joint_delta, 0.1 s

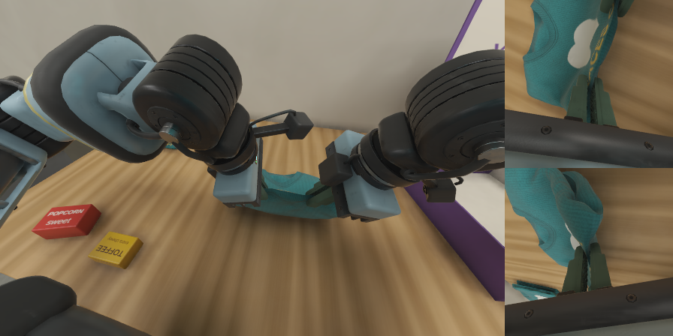R joints 152 34 -97 121 -80 64 165, 455 -38 113, 22 36 -91, -94 -17 -29, 6. L joints 136 34 -76 127 -93 88 13, 443 58 117, 33 -25 -91, -94 -18 -29, 6. Torso joints 253. Base. Head 15 42. Camera 241 22 359, 72 19 -67, 26 -97 0

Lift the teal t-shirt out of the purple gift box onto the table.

R495503490524495493519499 L485500497521500493523499 B500500500
